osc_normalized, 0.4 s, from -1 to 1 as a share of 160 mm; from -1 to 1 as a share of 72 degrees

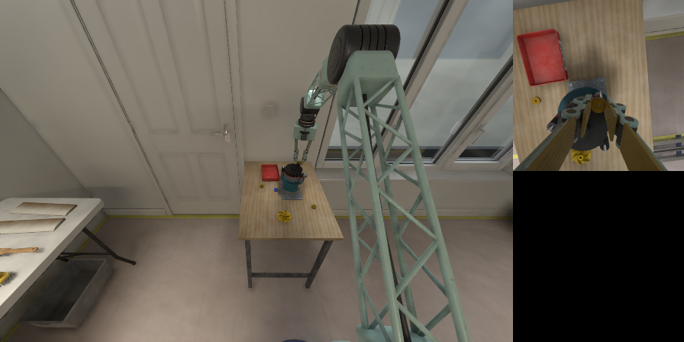R 965 -60 218, 0 0 -100, -28 -96 0, 27. Base. Camera 66 210 830, 79 0 -61, 0 -100 0

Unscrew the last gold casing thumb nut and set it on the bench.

[0.002, 0.002, 0.001, 0.001, -0.001, 0.488, 0.79, 0.000, 0.000, 0.000]
